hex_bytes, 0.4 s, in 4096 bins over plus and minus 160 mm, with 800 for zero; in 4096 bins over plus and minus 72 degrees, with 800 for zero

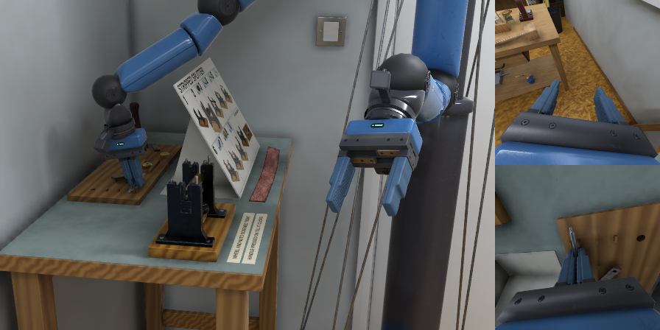R -256 482 1286, 20 98 9, -98 18 12, 7. L 150 283 692, -36 57 -74, -82 18 54, 66. Base. Camera 514, 0 32 95, 100 -1 0

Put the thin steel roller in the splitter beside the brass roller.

7F77EE779800800800FFF8008008008008008004C4800800800
